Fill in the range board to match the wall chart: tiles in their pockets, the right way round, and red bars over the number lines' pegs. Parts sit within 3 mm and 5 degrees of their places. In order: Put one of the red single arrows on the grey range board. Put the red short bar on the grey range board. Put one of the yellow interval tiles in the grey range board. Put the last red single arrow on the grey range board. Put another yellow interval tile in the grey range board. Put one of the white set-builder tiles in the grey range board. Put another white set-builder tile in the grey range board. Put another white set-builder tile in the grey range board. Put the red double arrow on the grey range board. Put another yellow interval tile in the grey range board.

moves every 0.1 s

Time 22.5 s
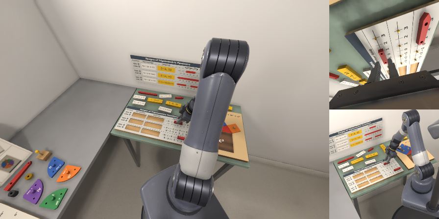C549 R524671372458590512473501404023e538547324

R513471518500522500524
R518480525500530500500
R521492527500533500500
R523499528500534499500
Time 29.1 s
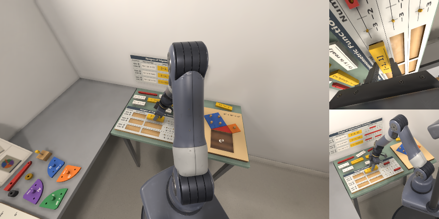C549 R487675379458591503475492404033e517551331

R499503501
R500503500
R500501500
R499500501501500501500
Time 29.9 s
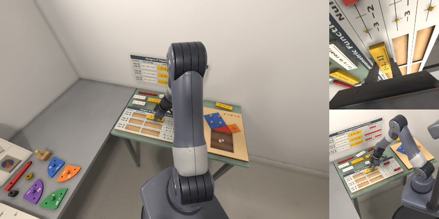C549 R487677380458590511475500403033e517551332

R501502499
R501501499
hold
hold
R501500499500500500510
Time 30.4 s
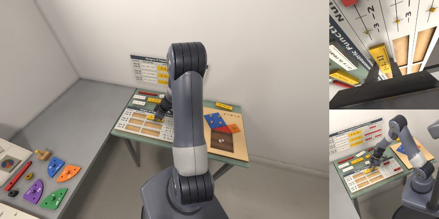C549 R487678380457590511475501403033e517551332

hold
hold
hold
hold
hold
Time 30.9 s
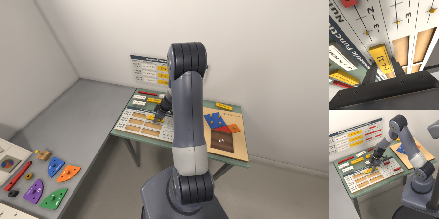C549 R487678380458590511475500403043e517551332

R500488500
R501475502500500499500
R507467509500499495500
R514467519500499490486
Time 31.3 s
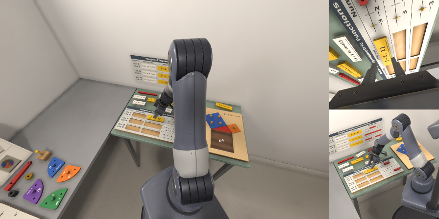C549 R489667383462592511476502403043e518547326

R523478531500498483500
R530493539500497478500
R534499544500497476500
R534499544500497476500
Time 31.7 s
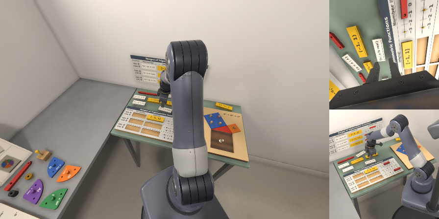C549 R502663400493599510481508402029e516549329

R534499543501497476500
R534499543502497476500
R534499545502497476500
R533500544502497477500
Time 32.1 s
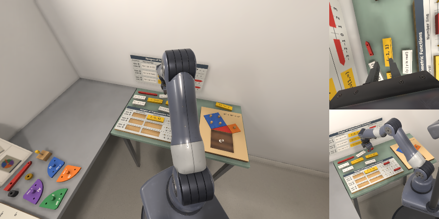C549 R517662419528595512489516402029e513560340

R532508537502497480500
R529517530502498484500
R522523518501499490500
R512521507
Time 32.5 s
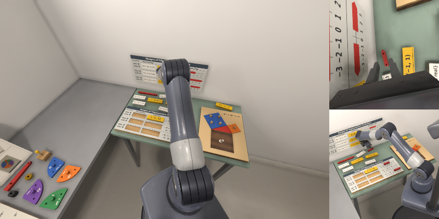C549 R528669430546588514495519402029e512573350

R506513501
R502505499501499500500
hold
hold
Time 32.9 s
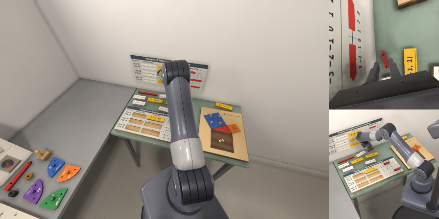C549 R529672430546587515495520402029e513574351

R501506497497500501515
R503512495494500501500
R506515496495500500500
R507515498498500500500
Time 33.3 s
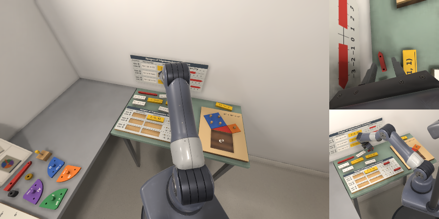C549 R530677429545589510495513401044e513578353

R507514499
R506511500499500500500
R504507497497500500500
R501503494494500500475
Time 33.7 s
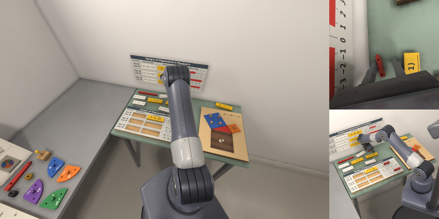C549 R532682429545589507495510401044e514581355

R500500493492500501500
R500501493492500501500
R500500495495500500500
R500499498
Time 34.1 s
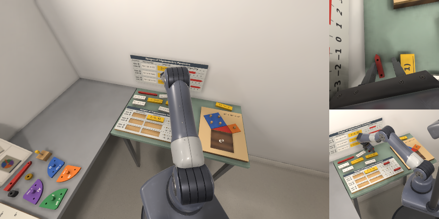C549 R532682426545589498495500400044e515584357

hold
hold
R500499499500500500466
hold
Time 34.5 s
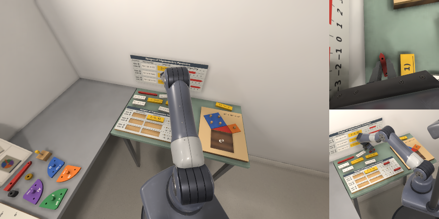C549 R532682426545589498495500400014e514584357

hold
hold
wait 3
R500487496
R499473493
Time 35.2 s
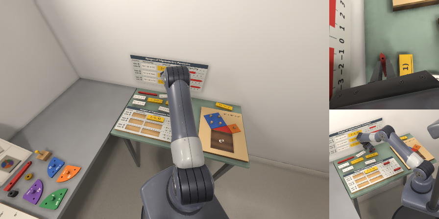C549 R532678425545589498495500400013e514583356

R498459491
R498453490500502500500
R498455488500513500500
R497464484499525500500
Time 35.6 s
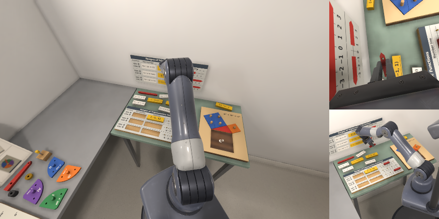C549 R531660421544589493482501402013e515571350

R496480478499532500500
R494492472499536501500
R492498467500537501500
R490499466500537500500
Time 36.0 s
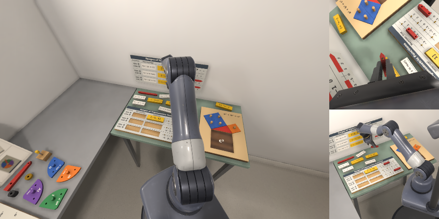C549 R528656410535590474440500420013e516570349

R490499466499537500500
R490500467499537501500
R489500467500538501500
R488499467500538500500
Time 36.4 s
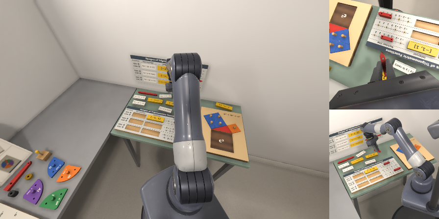C549 R522656394512590458404500472013e519565345

R489499468499537500500
R489499469499537501500
R489499469500538501500
R488499469500538500500
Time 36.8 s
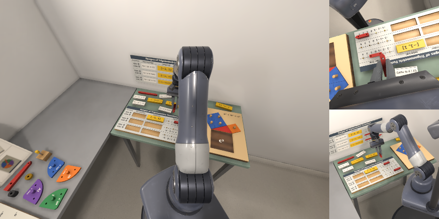C549 R517656381487590457404499527013e524557338

R489499471500537500500
R489499472500536500500
R490499472500537500500
R490499472500537500500
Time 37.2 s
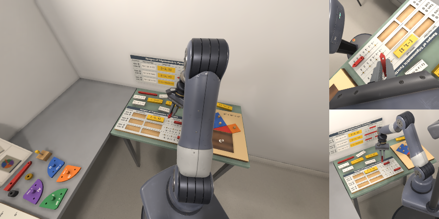C549 R512657369466590471433499575013e528547327

R491499472500537500500
R491499473499536500500
R492499473499537500500
R492501474500537500500
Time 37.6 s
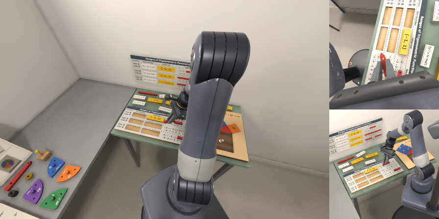C549 R509656359456589490477499597013e529538312

R493507475500535500500
R494515476500533500500
R497525484500522500500
R499531492500510500500
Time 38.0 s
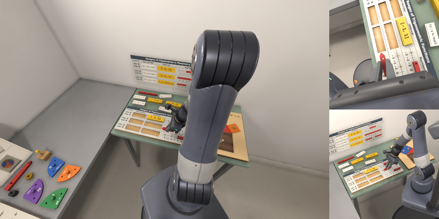C549 R506665350456589511523499597013e528536305

R500531497499503500500
R500524499
R501514500
hold
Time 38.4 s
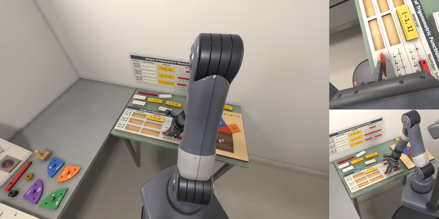C549 R506674349456589511525500597013e529541317

hold
hold
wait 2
R499500500
R499500501
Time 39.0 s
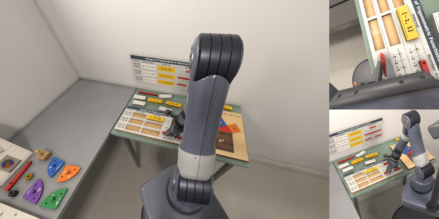C549 R506674349456589511525500597013e529541317

hold
hold
hold
R500502499
R500504498
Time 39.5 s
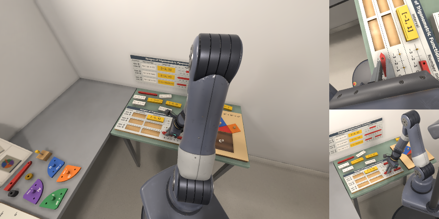C549 R506674349456589511525500597013e529541318

R500505499500499499500
R500504500
R500505500500500500500
R500506499
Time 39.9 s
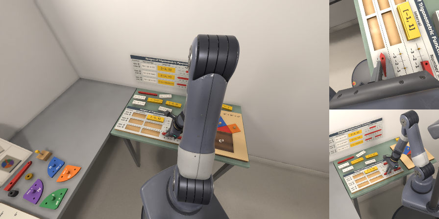C549 R506677349456589511524500597013e529543320

hold
hold
hold
R500500500500500500510
hold
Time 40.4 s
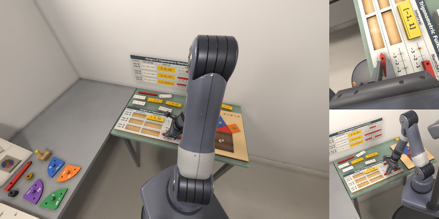C549 R506677349456589511524500597016e529543321

hold
hold
hold
hold
R500486500
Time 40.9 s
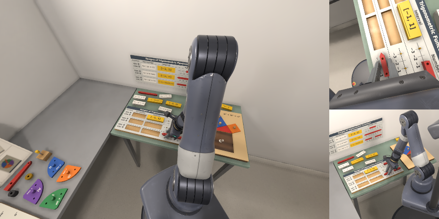C549 R506677349456589511524500597023e529543321

R500473502
R497466512
R495466526500499500524
R492478541
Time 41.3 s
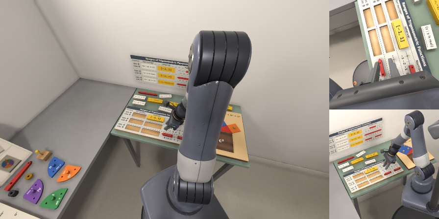C549 R504663357457590511523499597031e527537309

R490493550
R489500554
R489500555500499501500
R490500553
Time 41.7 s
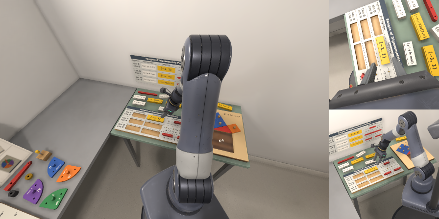C549 R499662380456589509522501597047e525543320

R489500555
R489500553501499500500
R490500553
R490500554
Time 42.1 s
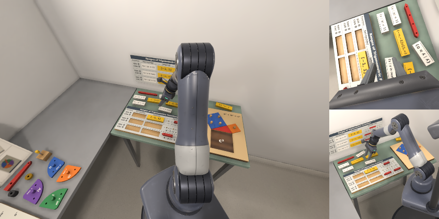C549 R495662404457590509521500598047e523552334

R489501552500500500500
R487510546
R486519537501499500500
R487524523
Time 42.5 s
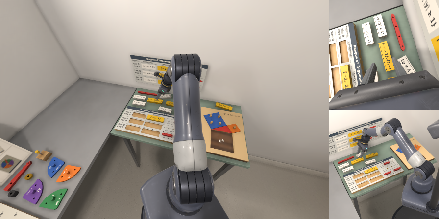C549 R489668422457590508520501598047e520566346

R491522509
R496513501
hold
hold
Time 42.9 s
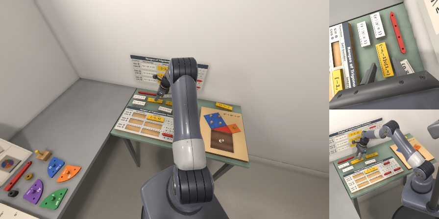C549 R487673423457590509520500598047e518571350

R500499499
hold
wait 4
R497506499
R494514500
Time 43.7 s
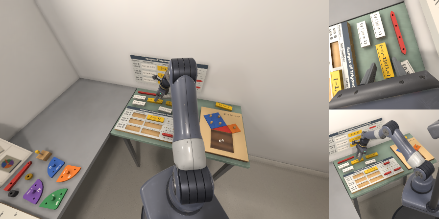C549 R486675423457590509520500598047e518572350

R493517501
R494516500
R496509499
hold
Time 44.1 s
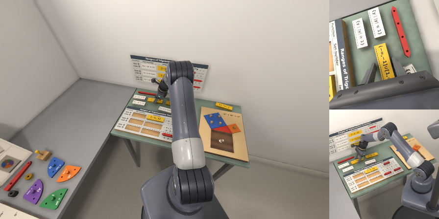C549 R484681424457590509520500598047e516576353

hold
R501499500500501500460
R501499500500501500460
R501499499500500500460
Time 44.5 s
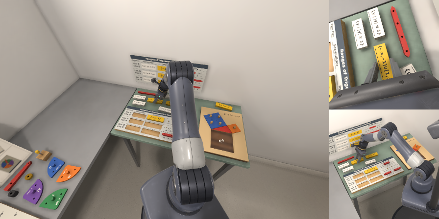C549 R484681424457590509521500598033e516576353

R500499499500500500466
R500499499
hold
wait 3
R501487499
